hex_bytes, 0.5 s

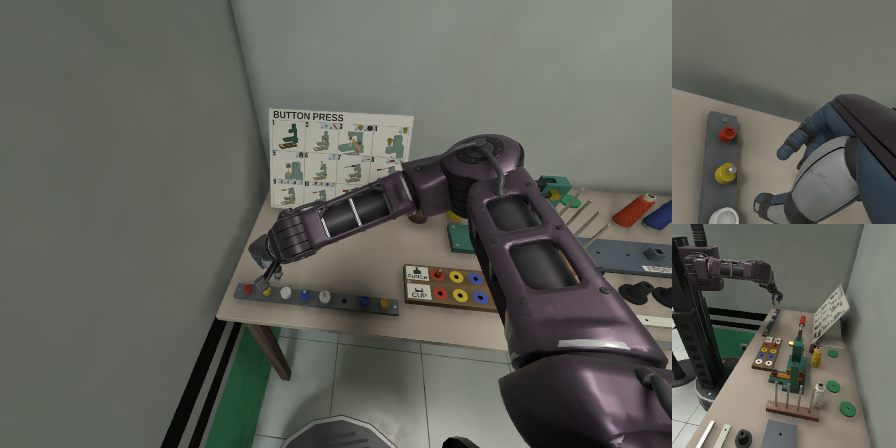R -141 492 308, 0 100 0, -78 0 63, 19, tips 12 17 104, 13 62 106, 5 36 62, -8 34 55, -18 33 50. Base. Camera 598, 0 75 67, 100 0 0

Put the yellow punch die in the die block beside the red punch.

8A18909597FA81179EC1B800800800800800800800800800800800800800800800800800800
